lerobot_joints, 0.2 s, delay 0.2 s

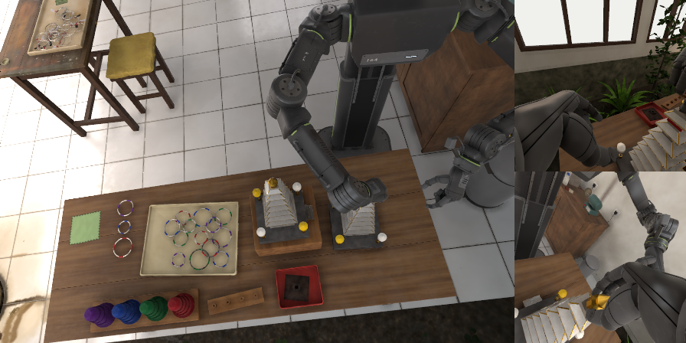R joints 100 28 -110 64 143 -80 -94, 552 -120 1126, 0 1 -100, -50 87 0, 18, tips 14 24 104, 20 54 105, 5 55 104, -8 34 51, -17 33 46. L joints 68 45 -74 110 50 -48 86, 557 44 1114, 2 -64 -77, -100 -3 0, 28, tips 12 -11 104, 12 -67 105, 5 -36 62, -8 -34 55, -18 -33 50. Torso joints 844. Base. Camera 892 -304 2073, -41 -13 -90, -1 99 -14
{"right_j1.pos": 100.5, "right_j2.pos": 28.4, "right_j3.pos": -110.4, "right_j4.pos": 64.5, "right_j5.pos": 142.8, "right_j6.pos": -80.1, "right_j7.pos": -93.5, "right_grip.pos": 22, "right_thumb_x.pos": 13.7, "right_thumb_y.pos": 23.9, "right_thumb_z.pos": 104.3, "right_index_x.pos": 20.1, "right_index_y.pos": 54.1, "right_index_z.pos": 104.7, "right_middle_x.pos": 4.6, "right_middle_y.pos": 55.2, "right_middle_z.pos": 104.4, "right_ring_x.pos": -8.4, "right_ring_y.pos": 33.7, "right_ring_z.pos": 51.1, "right_little_x.pos": -17.4, "right_little_y.pos": 33.0, "right_little_z.pos": 46.2, "left_j1.pos": 67.9, "left_j2.pos": 45.1, "left_j3.pos": -73.8, "left_j4.pos": 110.2, "left_j5.pos": 50.5, "left_j6.pos": -48.1, "left_j7.pos": 86.2, "left_grip.pos": 35, "left_thumb_x.pos": 12.3, "left_thumb_y.pos": -11.0, "left_thumb_z.pos": 104.1, "left_index_x.pos": 12.5, "left_index_y.pos": -67.5, "left_index_z.pos": 105.4, "left_middle_x.pos": 5.4, "left_middle_y.pos": -36.3, "left_middle_z.pos": 62.1, "left_ring_x.pos": -8.1, "left_ring_y.pos": -34.1, "left_ring_z.pos": 55.2, "left_little_x.pos": -18.1, "left_little_y.pos": -33.0, "left_little_z.pos": 50.0, "t1.pos": 844.4, "forward.pos": 0.0, "left.pos": 0.0, "turn_left.pos": 0.0}

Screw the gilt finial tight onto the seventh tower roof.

{"right_j1.pos": 111.5, "right_j2.pos": 39.5, "right_j3.pos": -121.9, "right_j4.pos": 90.1, "right_j5.pos": 132.8, "right_j6.pos": -43.0, "right_j7.pos": -43.9, "right_grip.pos": 4, "right_thumb_x.pos": 12.8, "right_thumb_y.pos": 35.9, "right_thumb_z.pos": 101.1, "right_index_x.pos": 19.4, "right_index_y.pos": 49.2, "right_index_z.pos": 103.4, "right_middle_x.pos": 4.6, "right_middle_y.pos": 51.0, "right_middle_z.pos": 102.9, "right_ring_x.pos": -8.3, "right_ring_y.pos": 34.6, "right_ring_z.pos": 48.5, "right_little_x.pos": -17.6, "right_little_y.pos": 34.1, "right_little_z.pos": 43.5, "left_j1.pos": 68.0, "left_j2.pos": 45.1, "left_j3.pos": -73.8, "left_j4.pos": 110.0, "left_j5.pos": 50.7, "left_j6.pos": -48.1, "left_j7.pos": 86.0, "left_grip.pos": 35, "left_thumb_x.pos": 12.4, "left_thumb_y.pos": -11.0, "left_thumb_z.pos": 104.1, "left_index_x.pos": 12.5, "left_index_y.pos": -68.1, "left_index_z.pos": 105.4, "left_middle_x.pos": 5.4, "left_middle_y.pos": -37.1, "left_middle_z.pos": 61.4, "left_ring_x.pos": -8.1, "left_ring_y.pos": -34.0, "left_ring_z.pos": 54.7, "left_little_x.pos": -17.8, "left_little_y.pos": -32.6, "left_little_z.pos": 49.8, "t1.pos": 843.9, "forward.pos": 0.1, "left.pos": -0.1, "turn_left.pos": 0.0}
